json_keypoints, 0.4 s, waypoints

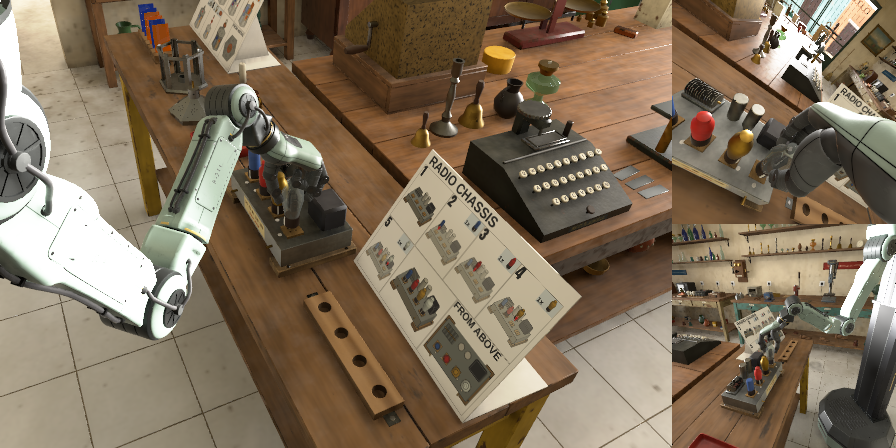R 666 33 973, 0 2 -100, 80 -61 -1, 39, tips 20 27 148, 31 85 150, 8 85 150, -13 52 67. Base. Camera -118 -428 1683, 69 32 -65, 47 -88 7
{"arm": {"points": [665.8, 31.3, 1093.4, 642.8, 51.0, 973.7, 689.4, 15.4, 973.2], "thumb": [19.7, 27.2, 148.2], "index": [30.9, 85.4, 150.0], "middle": [7.5, 84.6, 149.8], "ring": [-13.4, 52.2, 67.0]}, "base": [0.0, 0.0, 0.000]}

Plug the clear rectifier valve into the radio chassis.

{"arm": {"points": [665.8, 29.3, 1091.3, 648.6, 44.6, 971.5, 683.7, 17.8, 971.2], "thumb": [21.7, 52.8, 140.9], "index": [29.0, 70.7, 146.3], "middle": [7.4, 72.5, 146.2], "ring": [-13.4, 52.3, 67.0]}}
